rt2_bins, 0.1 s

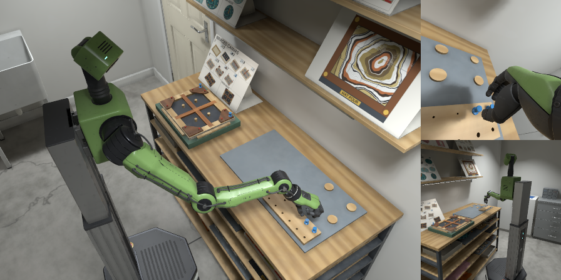R 666 -409 90, 4 -12 -99, 89 -44 9, 28, tips 16 25 124, 24 68 125, 6 68 125, -10 40 66. Base. Camera 79 -1042 1294, 22 68 -70, 93 -36 -6

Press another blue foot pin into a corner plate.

0 128 128 120 128 128 129 180 128 128 128 128 128 128 128 128 128 128 128 128 128 128 128
